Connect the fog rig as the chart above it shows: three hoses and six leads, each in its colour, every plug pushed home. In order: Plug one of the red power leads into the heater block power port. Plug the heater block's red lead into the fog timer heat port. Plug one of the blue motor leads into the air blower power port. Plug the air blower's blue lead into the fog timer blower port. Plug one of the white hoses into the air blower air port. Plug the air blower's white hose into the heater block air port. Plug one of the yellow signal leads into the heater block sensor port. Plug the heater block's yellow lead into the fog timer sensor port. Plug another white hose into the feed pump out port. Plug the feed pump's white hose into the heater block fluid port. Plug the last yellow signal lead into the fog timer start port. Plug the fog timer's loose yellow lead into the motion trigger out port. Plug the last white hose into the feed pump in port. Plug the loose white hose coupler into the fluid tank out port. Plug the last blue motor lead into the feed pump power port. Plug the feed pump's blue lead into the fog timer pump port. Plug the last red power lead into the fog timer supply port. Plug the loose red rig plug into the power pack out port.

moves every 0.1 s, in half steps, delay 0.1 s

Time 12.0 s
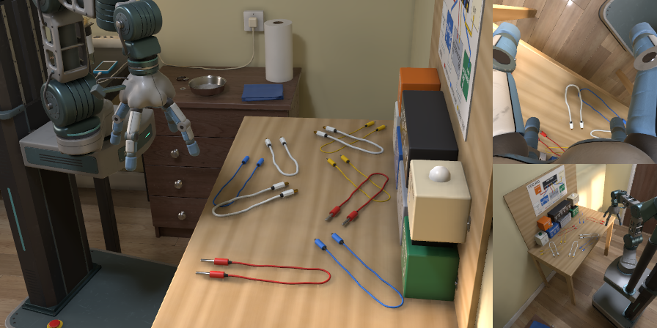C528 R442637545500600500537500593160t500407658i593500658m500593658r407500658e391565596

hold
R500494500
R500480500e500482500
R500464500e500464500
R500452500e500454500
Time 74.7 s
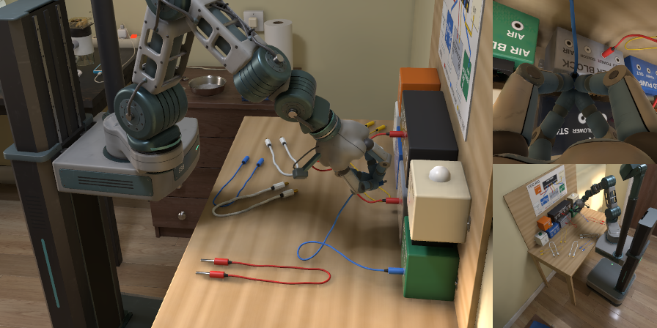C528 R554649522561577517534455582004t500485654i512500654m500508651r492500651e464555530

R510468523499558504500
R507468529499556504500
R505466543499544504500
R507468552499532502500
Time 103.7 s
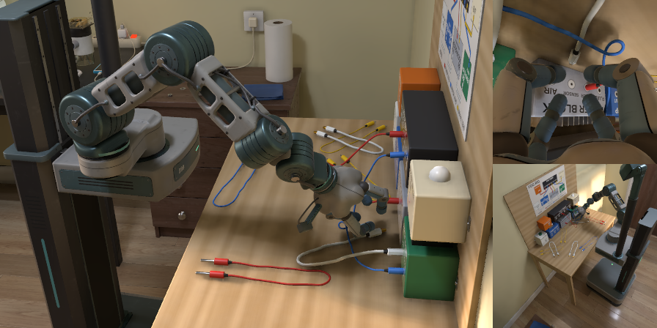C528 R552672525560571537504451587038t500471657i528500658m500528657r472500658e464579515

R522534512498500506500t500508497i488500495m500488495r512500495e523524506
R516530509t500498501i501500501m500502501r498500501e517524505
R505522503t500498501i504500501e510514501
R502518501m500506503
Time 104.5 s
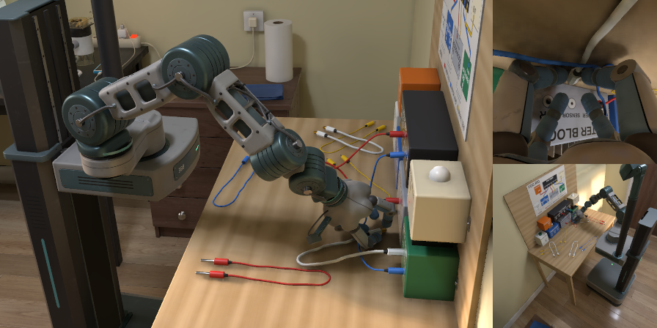C528 R556682527558573537505451587032t500475657i525500657m500526657r475500657e470586515

R501510502t500503501i500500501m500495500r504500500
Rt500497501i503500501m500495500r504500500
R501510502t500499500i501500500m500499500r502500500
Rt500511495i483500492m500483491r516500492
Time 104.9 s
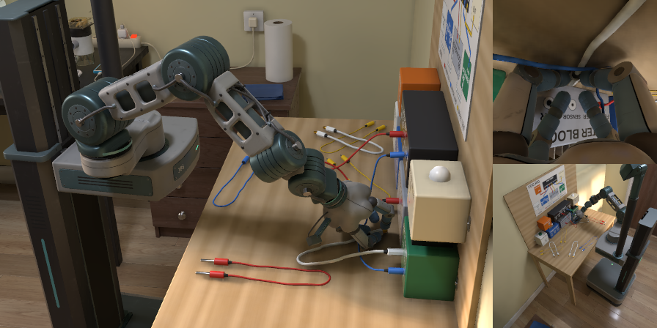C528 R556682527558573537505451587022t500479657i521500657m500520657r479500657e471586514

R499510502t500522488i467500480m500468478r531500479
Rt500529481i458500468m500461468r538500469
Rm500470475r530500475
Rt500527483i460500469
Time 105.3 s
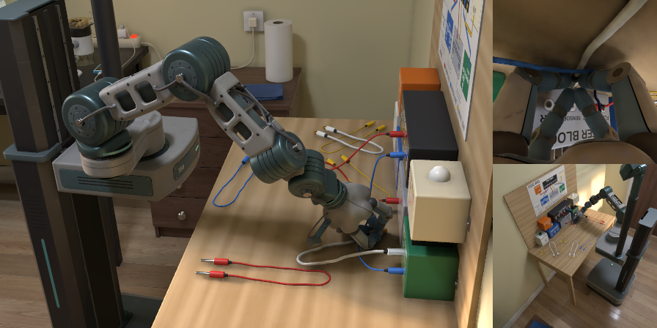C528 R556683527558573537505451587007t500482655i518500655m500508651r491500651e471587514

Rt500526483
R501504502
R501494502
R499486502500502500500
R498480501500504500500t500524485i463500473m500474479r527500479
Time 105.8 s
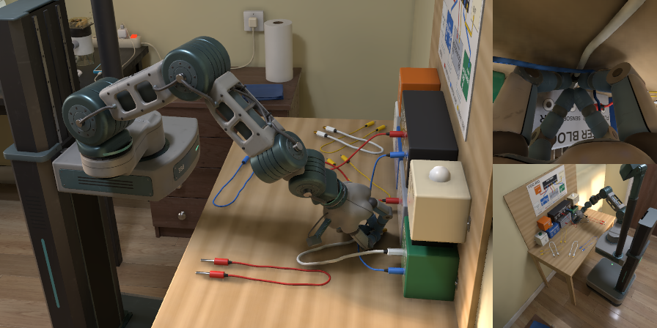C528 R556683527558573537506451587006t500482655i518500655m500507651r491500651e471586515

R494482500500510500500t500519489i469500480m500480486r521500486
R496486501500520500500t500514493i477500487m500487492r513500492
R495486503500528500500t500511495i481500490m500492495r509500495
R498488501500532500500i481500490
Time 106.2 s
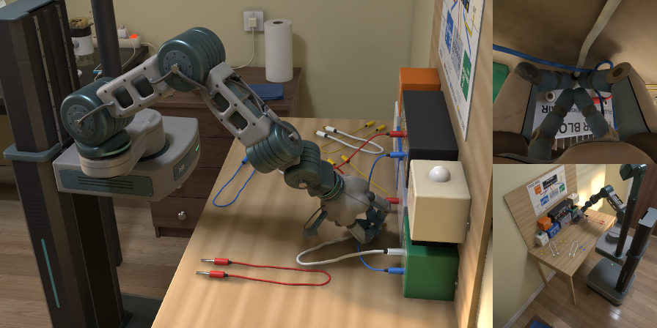C528 R555679527561573532513451586007t500482655i518500656m500508652r490500652e468582517

R498492501500534500500
R500494500500536500500m500490494
R500494500500536500500t500515492i476500486m500486491r514500491
R502494501499536502500t500518491i472500483m500482488r518500488
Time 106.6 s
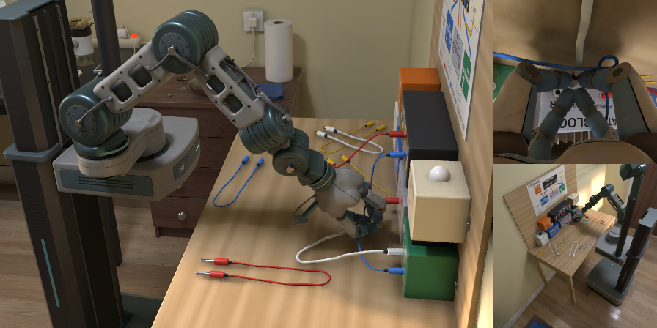C528 R555677527567573517533451580009t500481656i519500656m500509652r490500652e466576524

R506494502499536502500t500521488i468500479m500478484r522500484
R513494499500530500500t500523486i464500475m500475481r526500481
R518496496498522499500t500525484i461500471m500472477r529500477
R516498496498512499500m500473478r528500478
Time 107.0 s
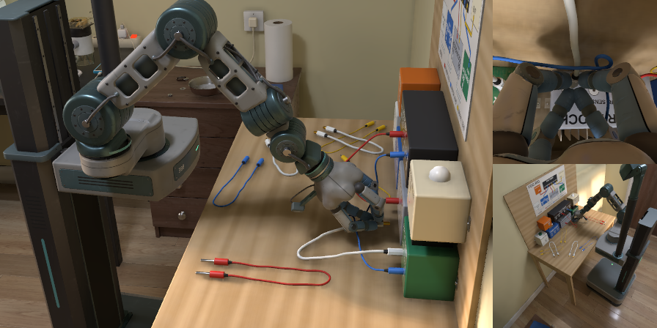C528 R556676526569573500552451570006t500483655i518500656m500508652r490500652e467573532

R511498499m500472477r529500477
R504500499500502500500t500521488i467500477m500478483r523500483
Rt500515492i474500485m500485490r516500490
Rt500511495i481500490m500491495r510500495
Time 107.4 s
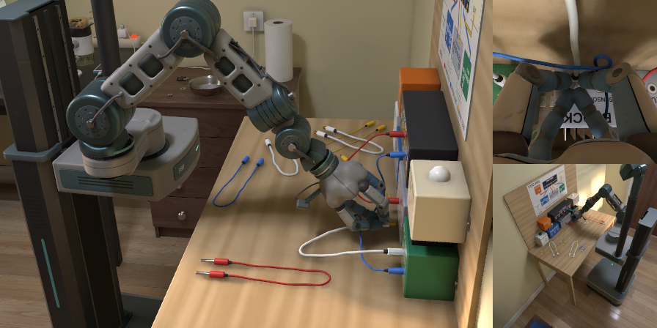C528 R559676525569573496556451567006t500483655i518500656m500507651r491500652e468573534

hold
Ri480500489
hold
hold
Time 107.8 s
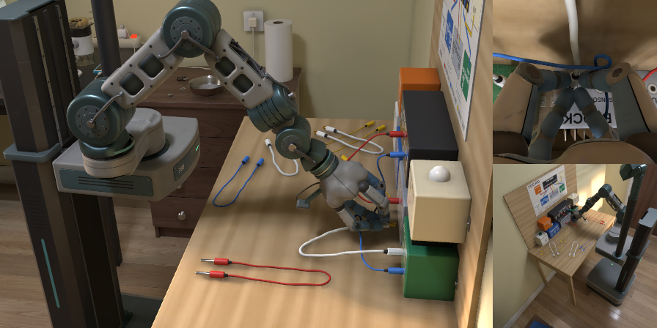C528 R559676525569573496556451567008t500482656i519500656m500509653r490500653e469573534

Ri481500490m500491494r510500494
hold
Rt500511495i482500491m500491495
Rr509500495
Rm500492495
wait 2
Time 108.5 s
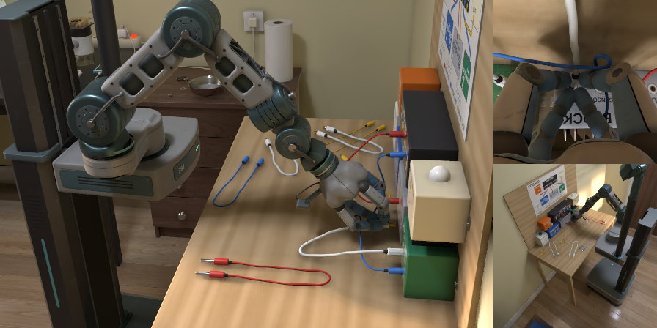C528 R559676525569573496556451567008t500482656i519500657m500509653r489500653e469573534

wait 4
Rt500510496i483500492m500493496r508500496
hold
hold
Rr508500496
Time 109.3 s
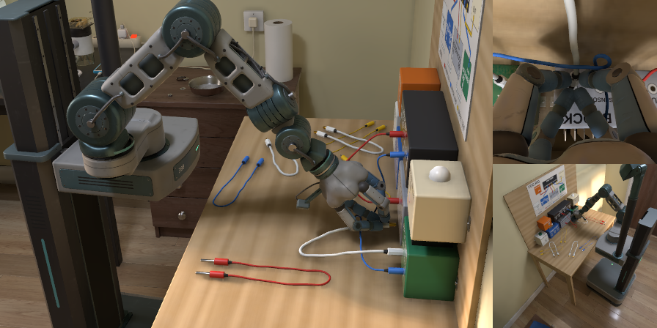C528 R559676525569573496556451567008t500482657i519500657m500509653r489500653e469573534

Rt500509496i484500492m500494497r507500496
Ri485500493m500495498r506500497
Rt500508496
Ri486500493r505500497
Ri486500494m500496498
Rt500507497r505500498
Ri487500494r504500498
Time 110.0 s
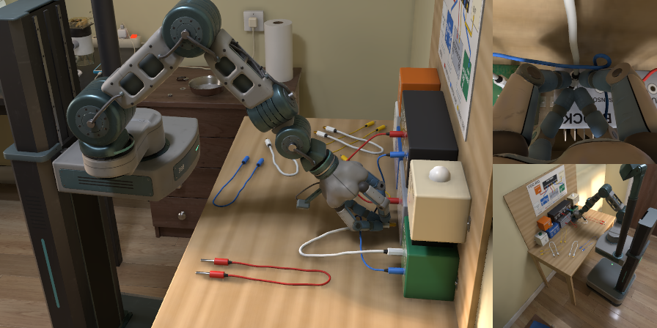C528 R559676525569573496556451567008t500482657i520500657m500509654r489500654e469573534

R502498499
R503496497i487500494m500497498
R509498496r504500498
R520498495i488500494
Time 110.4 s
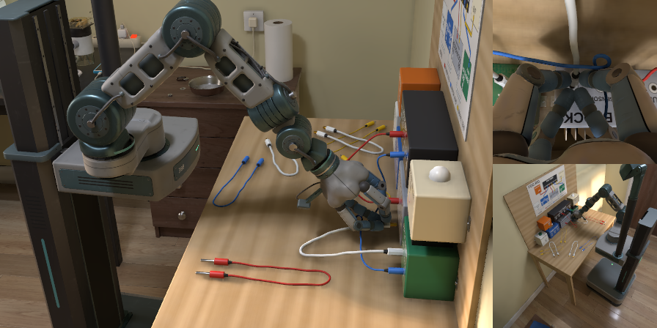C528 R559675525569573496556451567009t500482657i520500657m500510654r489500654e469573534

R521500497i488500495m500497499r503500498
R515500500
R513496499500502500500i487500494m500496498r504500498
R515498500500506500500t500508496i487500493m500494496r507500496e502506507
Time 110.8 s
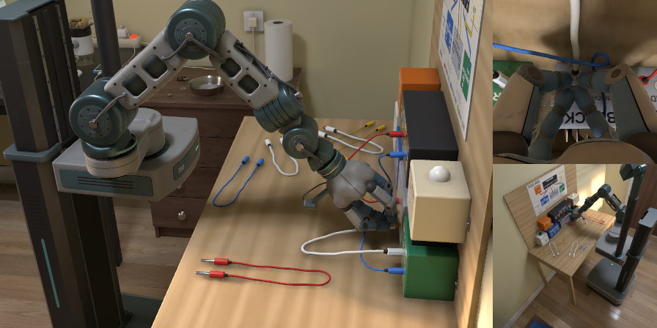C528 R563675524569573496556451567005t500486655i514500655m500510654r488500654e471574533

R513500499500510500500i492500496m500493496r508500496
R513496499501512498500i492500496m500493496
R513496499499510498500t500496502i503500502m500503502r497500502
Rt500500501i497500498m500497499r502500499
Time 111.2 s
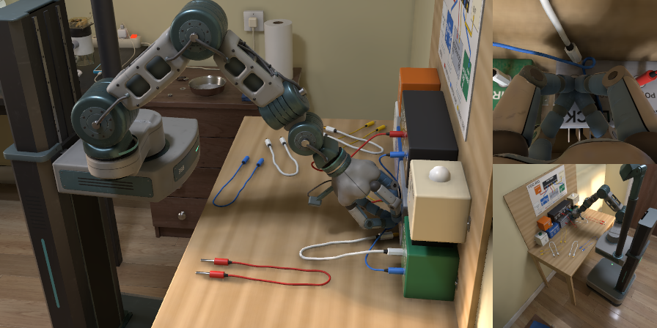C528 R565675524568573491561451562003t500488654i512500654m500510654r490500653e472575535

R500500500500498500500t500505498i489500495m500490495r508500496
Rt500507497i487500493m500488494r510500495
Rt500506496r511500494
Rt500506497i488500493m500488493
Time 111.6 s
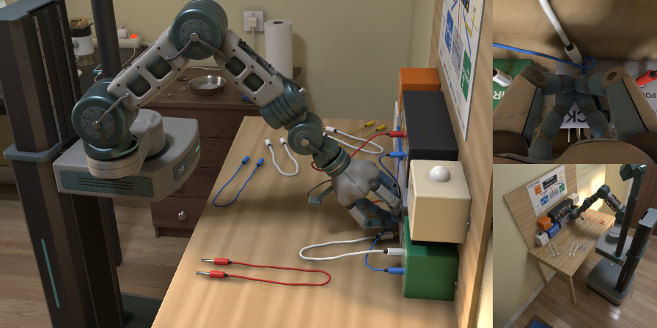C528 R565675524568573491561451562002t500489654i511500654m500510654r490500654e472575536

Rr511500494
Rt500487503i514500503m500515503r486500504
Rt500487503
Rt500489503r486500504
R502498499m500511503r486500504
R500498500m500511504r486500505
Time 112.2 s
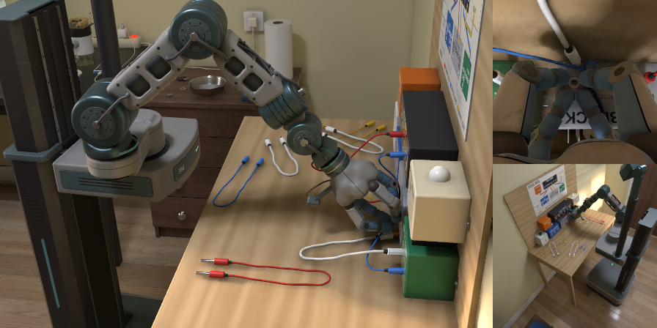C528 R564675524568573491561451562021t500477657i523500657m500517654r485500654e472575536

R491498502499502498500m500512504r485500504
R483498502499504496500m500511504r486500504
R478498504499506496500m500509503r488500504
R479500503m500501501
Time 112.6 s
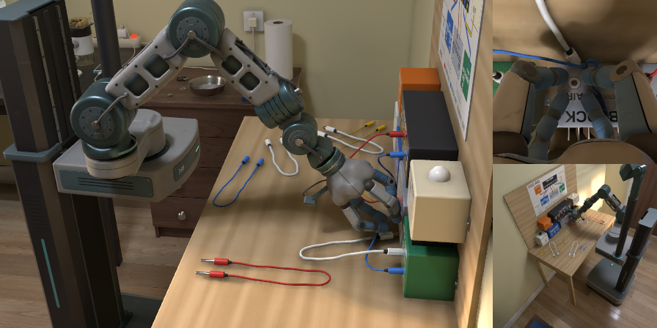C528 R562675525569572490561450562032t500476658i524500657m500527658r473500657e470574536

R489500503m500496499r503500500
Rr507500498
Rm500496499r507500498
hold
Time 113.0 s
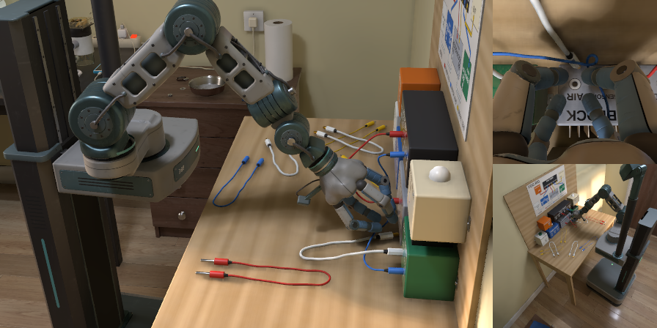C528 R559675525569571488562450561032t500476658i525500657m500527658r471500659e469573537

hold
hold
R494500500t500496500i504500500m500504500r497500500
R489500501
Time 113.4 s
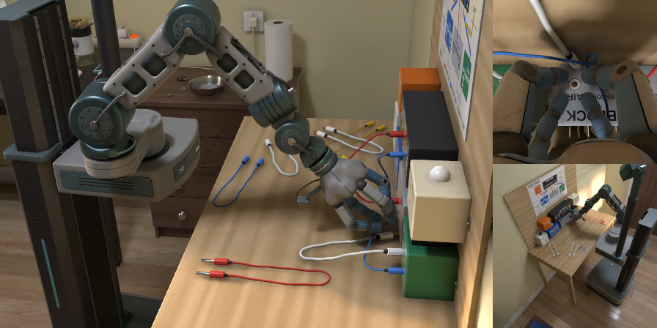C528 R559675525569571488562450561030t500476658i525500657m500525658r474500658e469573537

R487500503
R484500504
R482494504
R478486504
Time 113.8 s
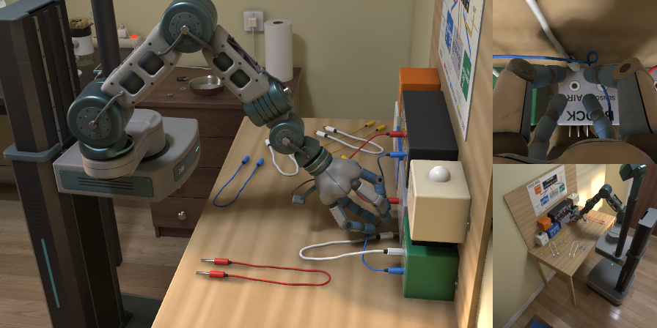C528 R556675526569571488562450561037t500472658i528500657m500528658r472500658e467572538

R461474506499502502500
R441464511500502506500
R419458516501500511500
R409460517502500517500
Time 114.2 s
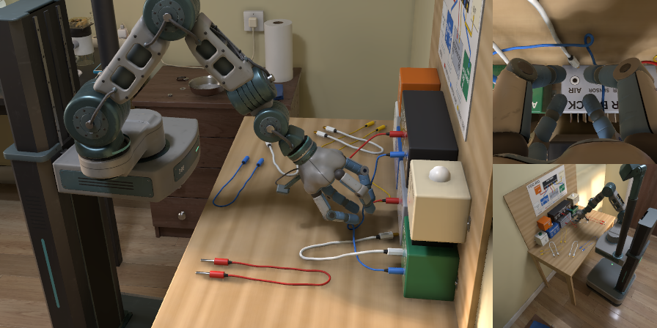C528 R546669527567573488563452560038t500472658i528500657m500528658r472500658e459566539

R415472515502500517500
R434488513503500513500
R461502508
R482508504
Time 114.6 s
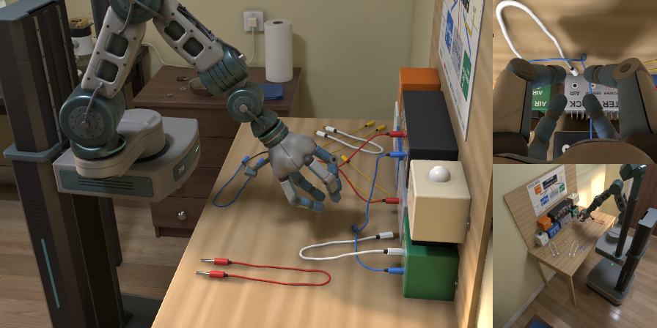C528 R530664530560579489568457560038t500472658i528500657m500528658r471500658e445558541

R494508500
hold
R500500500
hold
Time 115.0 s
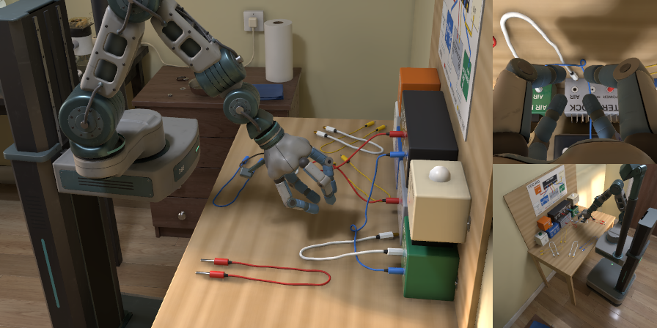C528 R528665531560579489568457560038t500472658i528500657m500528658r471500658e444558541

hold
hold
R510502494500498500500e501508498
R520504487
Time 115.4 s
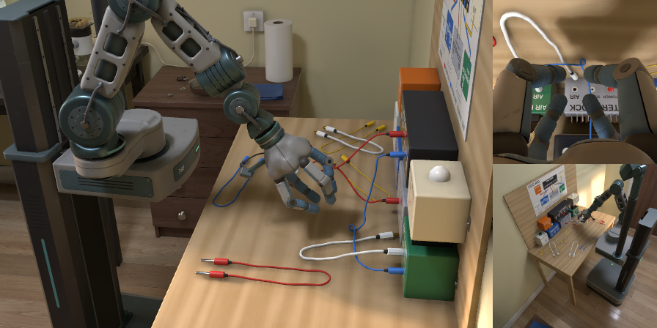C528 R529665531560579489568457560038t500472658i528500657m500528658r471500658e444558541

R531508477499494496500
R545512473500486494500
R553514471499480489500
R559514472500476485500
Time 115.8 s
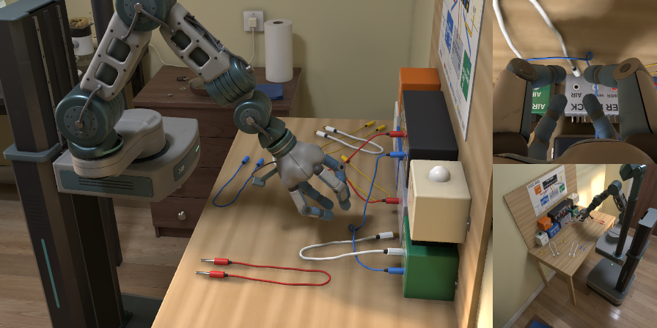C528 R537667526563578493562456564038t500472658i528500657m500529658r471500658e448561538

R563514480500474484500
R564516484500478485500
R557514495500486492500
R547512502
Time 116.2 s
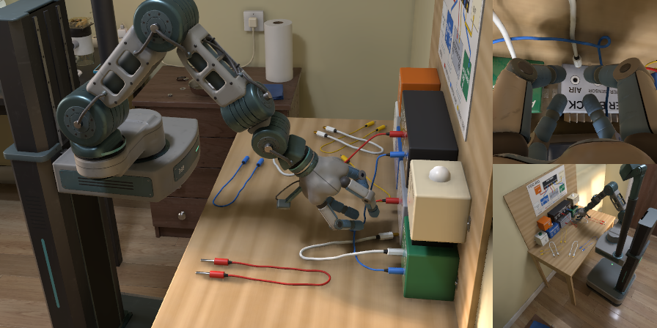C528 R550671522570571503546451574038t500472658i528500657m500529658r471500658e458568529

R529508506
R517504505
hold
hold
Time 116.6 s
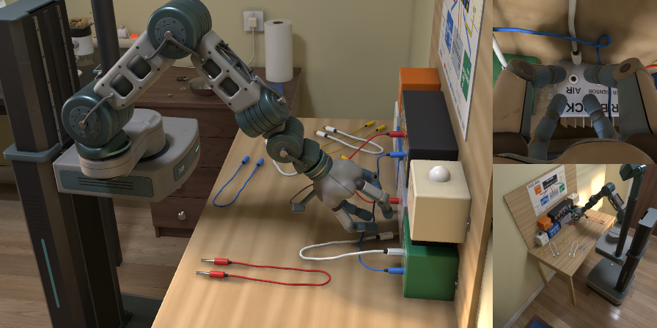C528 R556672523571571505545450574038t500472658i528500657m500529658r471500658e464572528

hold
R506506502501500498500t500503500i497500500m500497500r503500500
R514516502501500496500t500506498i491500497m500490496r510500496
R520528501501498490500t500502500i497500500m500497500r503500500
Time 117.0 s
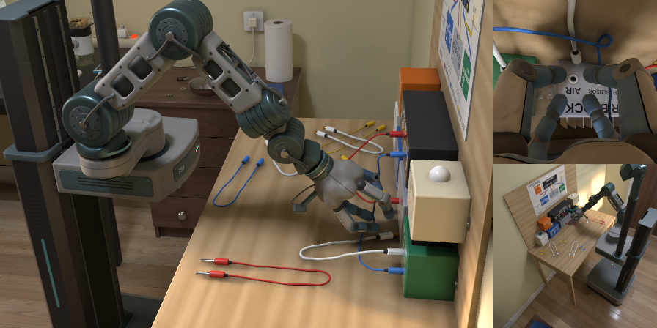C528 R557673523571570505545450574035t500473657i527500657m500527658r473500658e464572528

R520536503502498484500t500507497i490500496m500488495r512500495
R514532502501500488500t500499501i502500502m500503502r497500502
R506524500t500498501
R502518501m500506502r494500502
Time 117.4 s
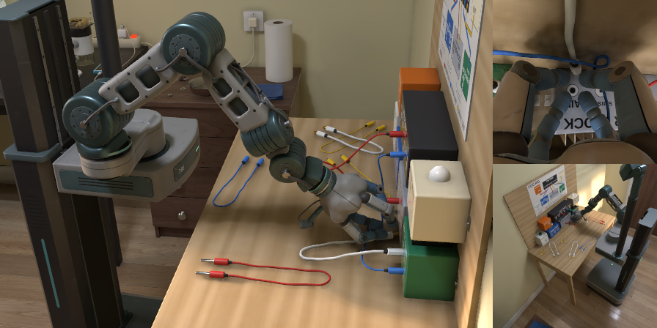C528 R561679524576564506540446574025t500477656i521500656m500521656r479500656e469579526

R500518500
R499516502i502500500m500501500r499500500
R499514502t500505500i496500500m500496500r504500500e500514500
R499512502i501500500
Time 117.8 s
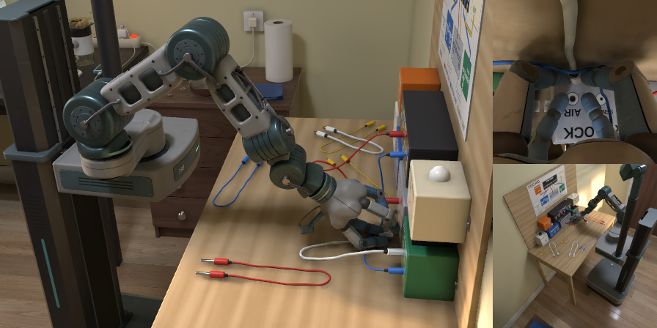C528 R561682524577564506540446574030t500476657i523500657m500525657r475500657e471581526

Rt500498501i502500501m500495500r505500500
R500510500m500495500r505500500
Rt500505498i493500497m500492496r508500496
R500512500t500517492i475500487m500476486r524500486
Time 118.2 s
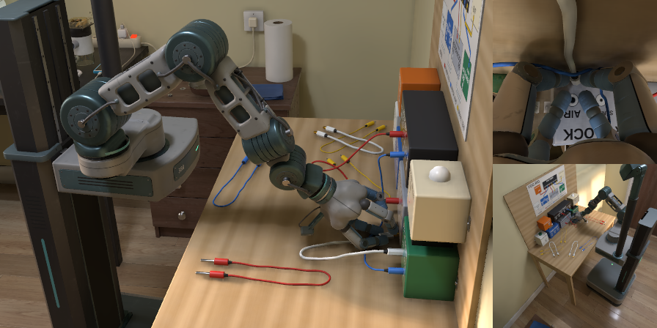C528 R561682524577564506540445574021t500479657i521500656m500519657r481500657e471582526

Rt500527483i462500473m500464472r536500472
Rt500529481i459500469m500468473r532500473
Rm500471476r529500476
Rt500527483i461500470
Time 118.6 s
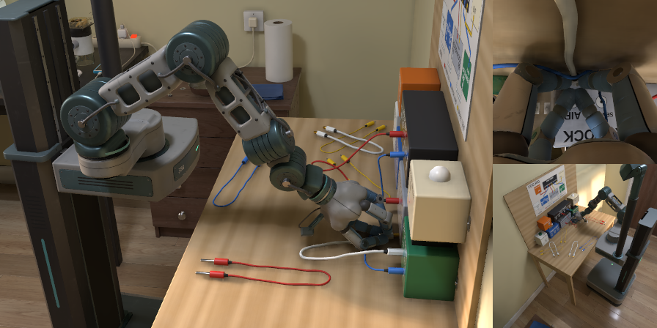C528 R561683524577564506540446574007t500483655i518500655m500508651r492500651e471582526

hold
R499506502
R496496501
R493488502
R493482502500502500500t500525484i463500473m500474479r526500479
R491484504500506500500t500520489i470500480m500480486r520500486
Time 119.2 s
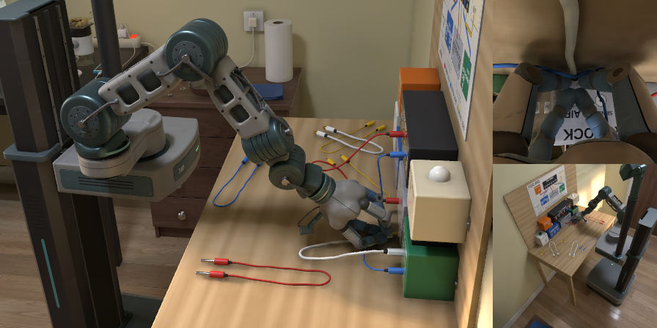C528 R560682524576564506540446574007t500483655i518500655m500508651r492500651e470581526

R491488504500514500500t500515493i477500487m500487492r513500492
R490486506500522500500t500512495i482500491m500492496r508500496
R494486507500526500500t500514494i479500489m500489494r511500494
R496486507500528500500t500517491i474500485m500484490r516500490
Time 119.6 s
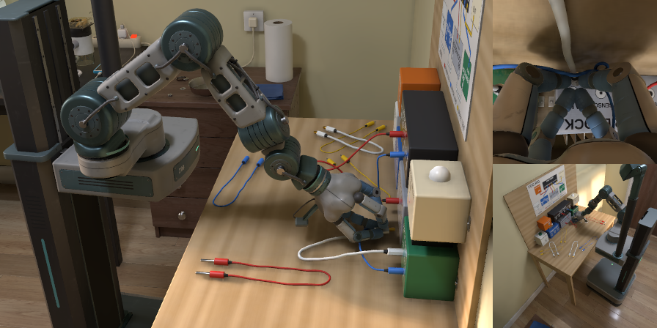C528 R558679524577564499547446570009t500482656i519500656m500509652r491500652e469577531

R498488506500528500500t500520488i470500481m500480486r520500486
R503488505498524499500t500522487i467500478m500477483r523500483
R505490503498514499500t500524485i464500475m500475481r525500481
R506494502t500526483i461500471m500472477r528500477
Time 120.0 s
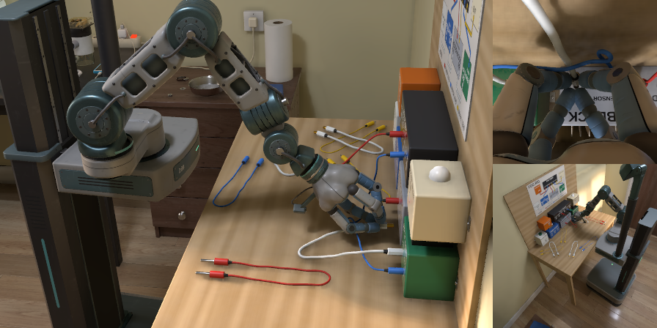C528 R558676525575564485559445560007t500483656i519500656m500509652r491500652e470574539

R502498499500502500500t500522487i467500478m500478484r522500484
R502500501t500516491i475500485m500485490r515500490
Rt500511495i482500491m500492496r508500496
hold
Rm500491495r509500495
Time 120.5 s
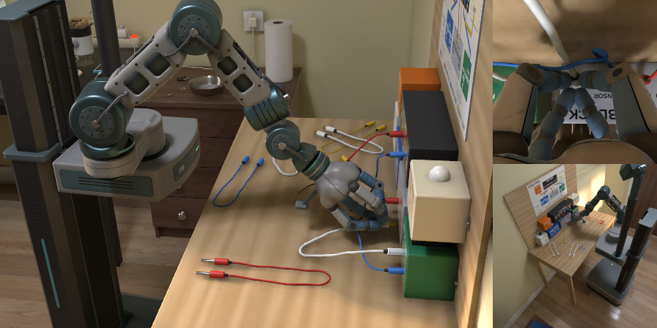C528 R558676525575564482560445558008t500482656i519500656m500509652r491500652e470574540

hold
Ri482500491m500492495r508500495
hold
Rt500511495i483500492m500493496r507500496
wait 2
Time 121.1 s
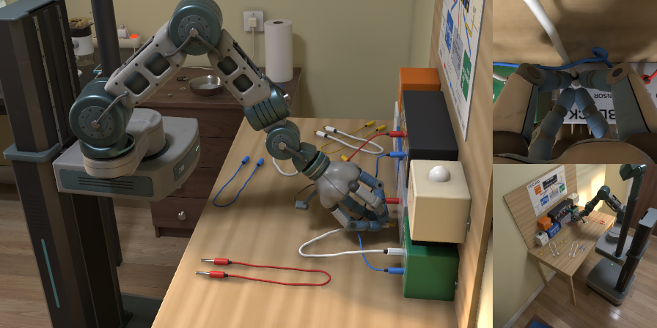C528 R558676525575564482560445558009t500482656i519500657m500510653r490500653e470574541

Ri484500492
hold
Rt500510495m500494496r506500496
Rt500510496m500494497r506500497
Ri485500493
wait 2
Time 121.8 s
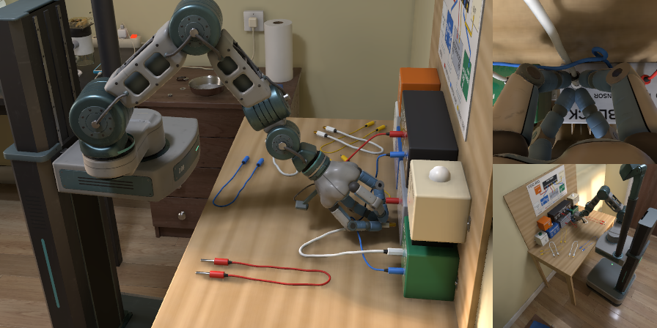C528 R558676525575564482560445558010t500482657i519500657m500510653r490500653e470574541

Rt500509496i486500493m500495497r505500497
Ri486500494m500496498r504500498
Ri487500494
Rt500508496
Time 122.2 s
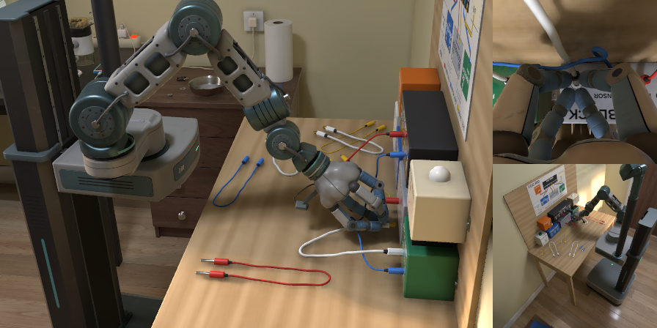C528 R558676525575564482560445558010t500482657i520500657m500511653r490500653e470574541

Rm500497498r503500498
Ri488500494
Rt500508497
hold
Ri487500494
hold
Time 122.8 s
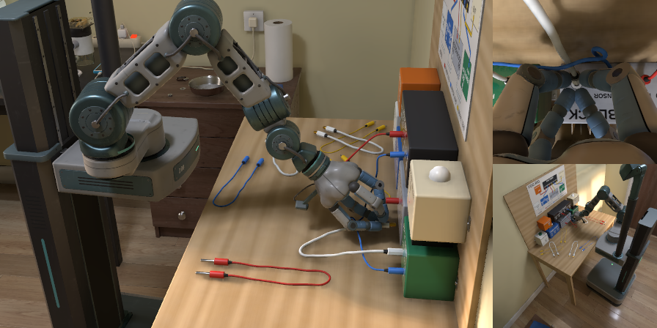C528 R558676525575564482560445558010t500482657i520500657m500511653r489500653e470574541

Ri488500495m500497499r503500499
hold
hold
Rt500507497i489500495m500498499r502500499
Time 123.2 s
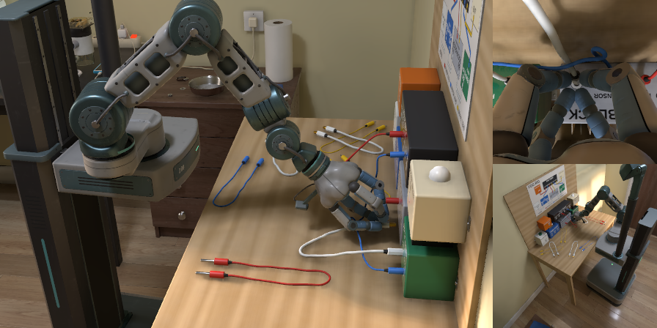C528 R558676525575564482560445558010t500482657i520500658m500511654r489500654e470574541

hold
Ri490500496m500499500r501500500
Rt500506498
Ri491500496m500499500
R502498499500502500500r501500499
R505496497i491500497m500499500r501500500
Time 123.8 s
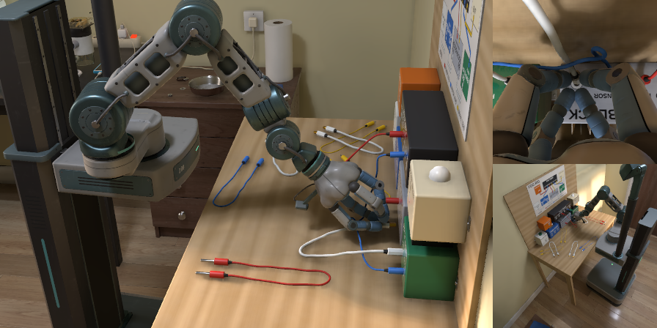C528 R558676525575564482560445558011t500482658i521500658m500512655r488500655e470574541

R513498497500502500500t500505498i492500497m500501500r499500500
R520500495t500504498i493500497m500501501r498500501
R519500497i493500497
R513500499
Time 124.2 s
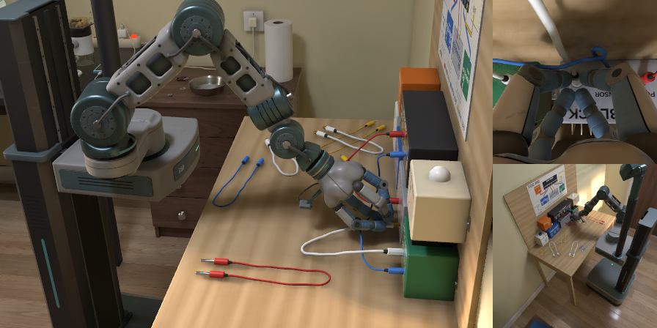C528 R561675524575564482561445557012t500482658i521500658m500513655r487500655e471575541

R512498501
R511500499t500498501i501500501m500504502r496500502
R513498497
R511498499t500497502
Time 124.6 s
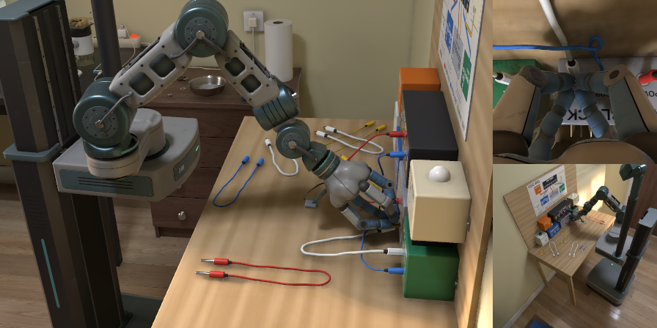C528 R564675524575564481561445557010t500485656i515500656m500514656r486500656e473575540

R500500500i501500501m500504502
Rt500499500m500505502r497500502
Rt500501499m500506502r496500502
Rm500506502
